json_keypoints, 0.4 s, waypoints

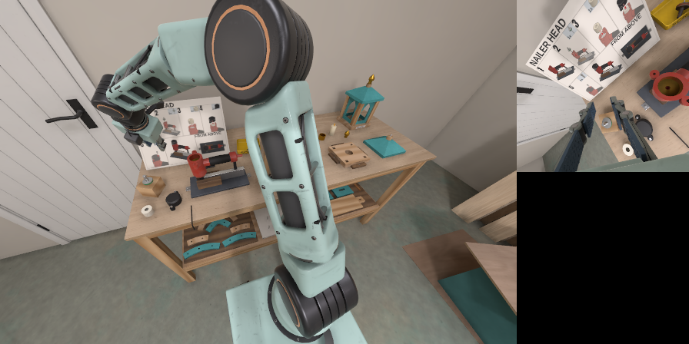R 590 320 233, 57 11 -82, -37 -85 -37, 36. Base. Camera -3 111 616, 66 -20 -72, -30 -96 0
{"arm": {"points": [522.3, 306.2, 331.3, 600.6, 343.3, 243.7, 580.2, 295.9, 223.0]}, "base": [0.0, 0.0, 0.000]}

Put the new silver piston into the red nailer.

{"arm": {"points": [496.2, 388.6, 274.9, 561.6, 429.1, 178.7, 565.9, 373.7, 174.4]}, "base": [0.0, 0.1, 0.000]}
